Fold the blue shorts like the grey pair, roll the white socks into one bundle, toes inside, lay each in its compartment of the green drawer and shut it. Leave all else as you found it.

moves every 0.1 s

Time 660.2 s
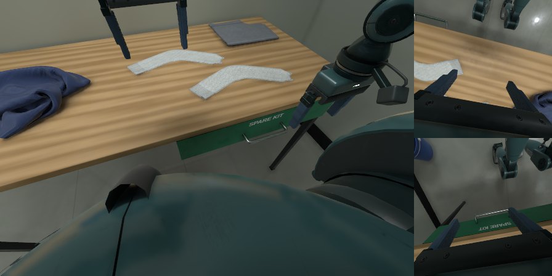C555 R564576314499600500406499466110e614495263 L470543332500600500406500466110e420501279 E480555

hold
E510499
E535495
E568490
E598485
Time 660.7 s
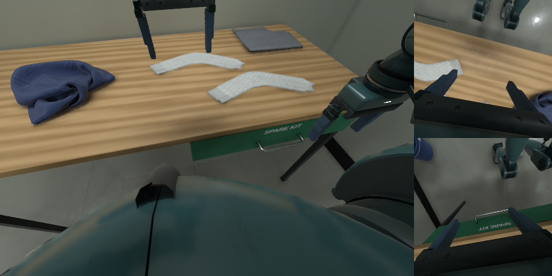C553 R578576301499600500402499482110e618496242 L488544335500600500402500482110e429501291 E490553

E615482
E614483
E595486
E561491
hold
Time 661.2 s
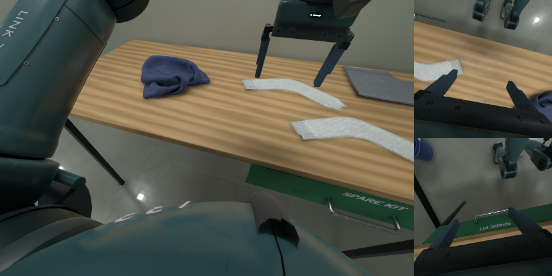C549 R603578251500600501405499532110e610498180 L541546325500600500405500532110e469503314 E519549

hold
hold
hold
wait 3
R500497500 L500497500
R500492500e500492500 L500492500e500492500
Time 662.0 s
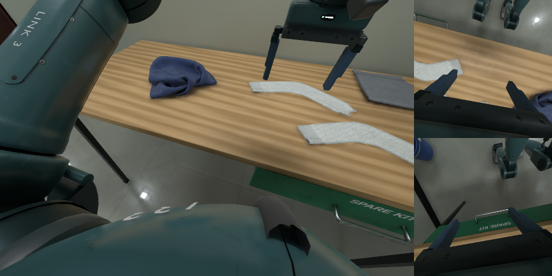C549 R604577249500600501406499534110e609498177 L543545324500600500406500535110e471503315 E520549

R500486500e501485501 L500486500e500485500
R500481500e501480501 L500481500e500480500
R500477500e499479499 L500477500e500479500
R500474500e498478498 L500474500e501477499
R500476500e499479499 L500476500e500478499
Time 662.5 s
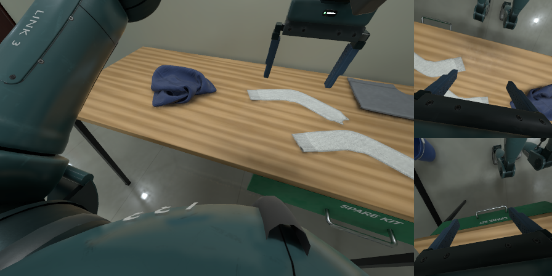C549 R604576249500600501406499534110e609499177 L544544324500600500406500535110e471504315 E520549

R500479500e500479500 L500479500e500479500
R500480500e500479500 L500480500e500479500
R500479500e500479500 L500480500e500479500
R500479500e500479500 L500479500e500479500
R500479500e500479500 L500478500e500479500
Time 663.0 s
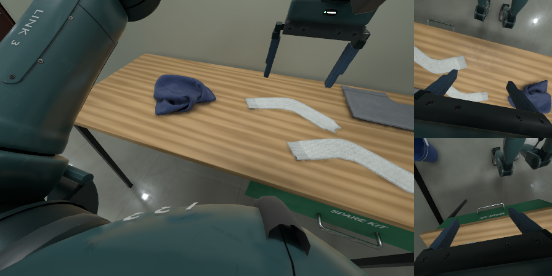C549 R604576249500600501406499534110e609499177 L543544324500600500406500535110e471504315 E520549

R500481500e500479500 L500480500e500480500
R500481500e500480500 L500481500e500480500
R500480500e500480500 L500481500e500481500
R500480500e500480500 L500481500e500481500
R500480500e500480500 L500480500e500480500
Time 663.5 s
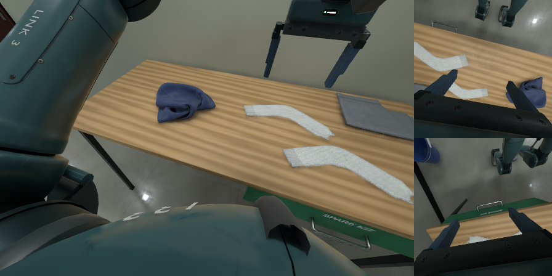C549 R604576249500600501406499534110e609497177 L543544324500600500406500535110e471503315 E520549

R500481500e501480500 L500481500e500480500
R500481500e501480500 L500480500e500480500
R500481500e501480500 L500481500e500480501
R500484500e502480501 L500484500e499481502
R500490500e502485502 L500490500e499486502
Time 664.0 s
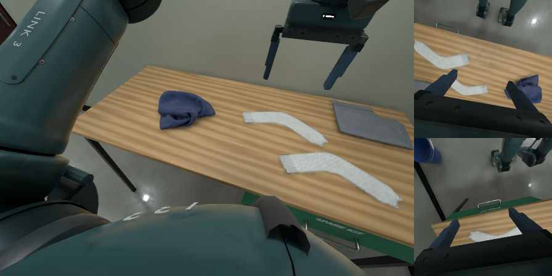C549 R604578249500600501406499535110e609499177 L544546324500600500406500535110e471504315 E520549

R500496500
hold
hold
R500499500
hold
hold
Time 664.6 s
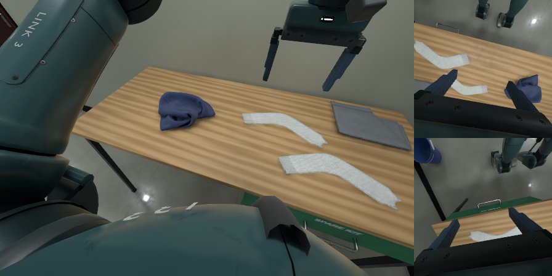C549 R604578249500600501406499534110e609498177 L543546324500600500406500535110e471503315 E520549

B500502500
B501504500
B502507500
B502511500
B502514500
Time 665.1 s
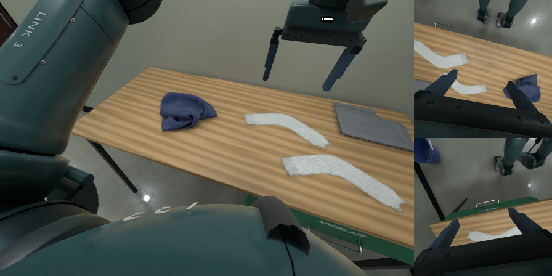C549 R603578249500600501406499534110e609498177 L543546324500600500406500535110e470503315 E520549

B503517500
B504520500
B504523500
B505525500
B505527500
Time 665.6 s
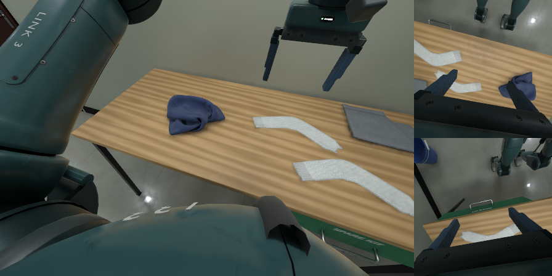C549 R604578249500600501406499534110e611498177 L544546324500600500406500535110e472503314 E520549

B505529500
B506531500
B506533500
B506535500
B507537500
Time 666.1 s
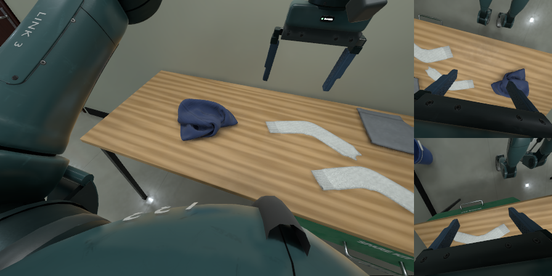C549 R604578249500600501406499534110e611498176 L543546324500600500406500535110e472503314 E520549

B507538500
B507539501
B507539501
B508539500
B508539500
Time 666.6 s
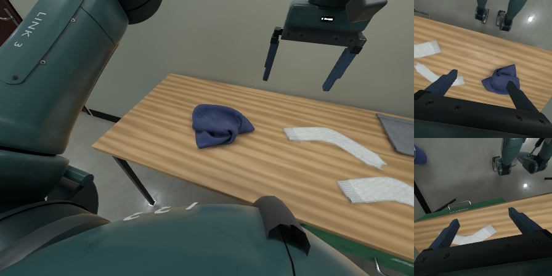C549 R604578249500600501406499534110e611498176 L544546324500600500406500535110e472503314 E520549

B507540500
B507540500
B507539500
B507537500
B507536500
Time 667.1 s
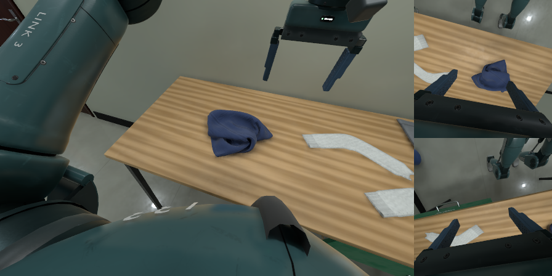C549 R604578249500600501406500534110e611498176 L543546324500600500406500535110e472503314 E520549

B507536500
B506534500
B506532500
B506530500
B505528500
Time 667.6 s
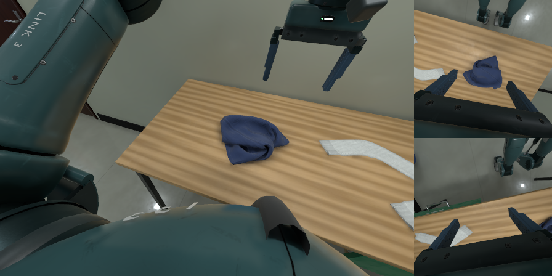C549 R604578249500600501406499534110e611498177 L543546324500600500406500535110e472503314 E520549

B505526500
B504524500
B504521500
B503518500
B503515500
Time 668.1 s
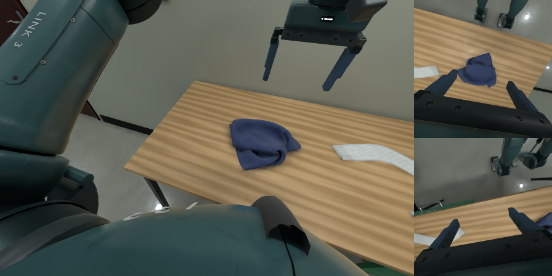C549 R604578249500600501406500534110e610498177 L544546324500600500406500535110e471503315 E520549

B502512500
B502508500
B501505500
hold
hold
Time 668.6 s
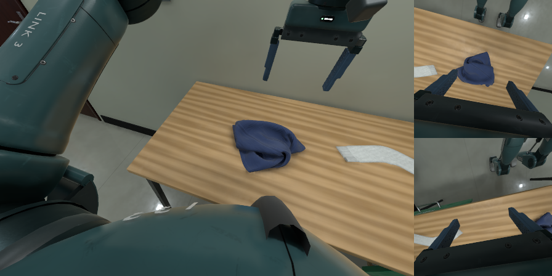C549 R604578249500600501406500534110e609498177 L543546324500600500406500535110e471503315 E520549

hold
hold
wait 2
E486504
E460511
E434519
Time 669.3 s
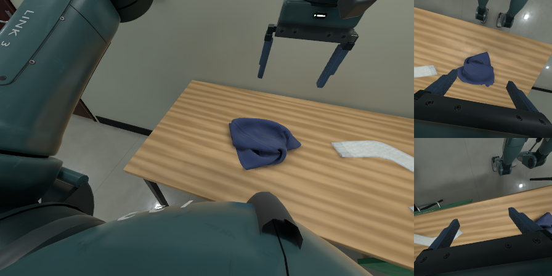C549 R602578255500600501404499529110e612497184 L538546326500600500404500529110e466503314 E517550

E424522
E437518
hold
hold
hold
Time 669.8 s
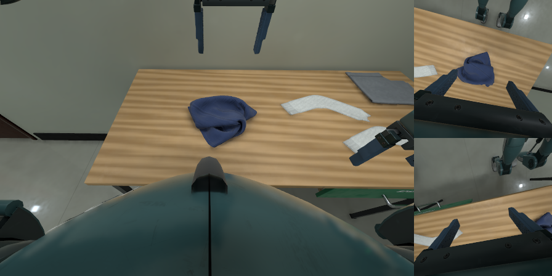C554 R590576285499600500400499501110e619495220 L508544335500600500400500501110e442501302 E500554

hold
hold
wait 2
B501502500
B505508500
B511516500
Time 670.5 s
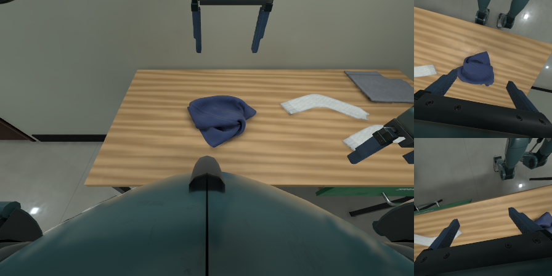C554 R589576285499600501400499500110e619495221 L507543335500600500400500500110e441501302 E500554

B516523500
B519528500
B520531499
B520531499
B518527500
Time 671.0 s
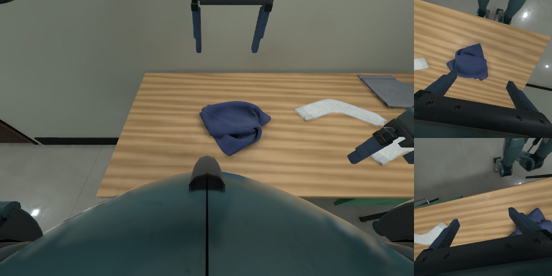C554 R589576285500600501400500500110e621495219 L507544335500600500400500500110e443501301 E500554

B514521500
B509514500
hold
hold
hold
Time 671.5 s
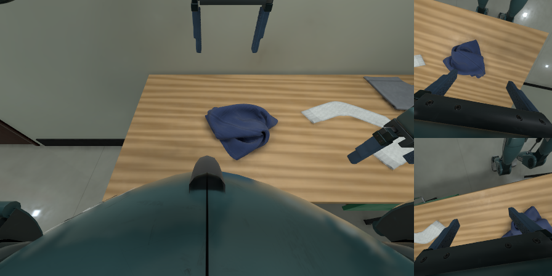C554 R589576285500600500400500500110e619495220 L507544335500600500400500500110e442501302 E500554

hold
hold
hold
hold
hold
L494502501499497499500
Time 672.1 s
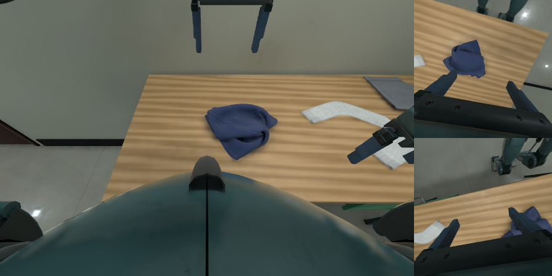C554 R589576285499600500400499500110e619495220 L507544335500600500400500500110e442501302 E500554

L489503502499494497500
L484504503498492496500
L482504503498491496500
L480505503498490496500
L479505503498489496500
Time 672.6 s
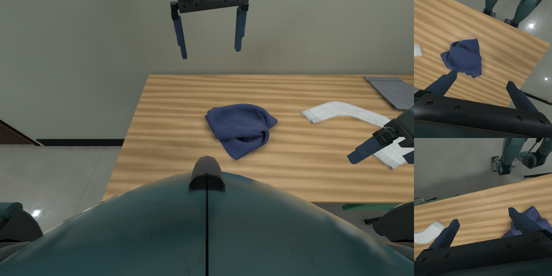C554 R589576285499600500400499500110e619495220 L498546336508600497402507483110e431503303 E500554

L477506504497488495500
L475506505497488495500
L474506505497487495500
L474506505497487494500
L474507505497486494500
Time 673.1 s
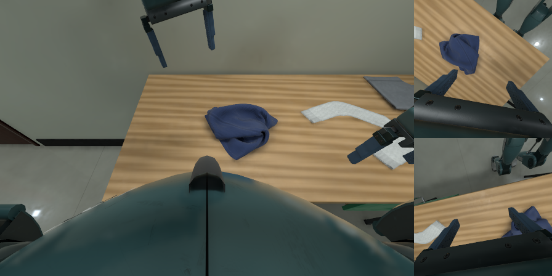C554 R589576285499600501400499500110e619495220 L484549339519598495410515460110e415508301 E500554

L473507506497486494500e471506490
L473508506497486494500
L474508506497485494500
L475509506496485494500
L476509506496486494500
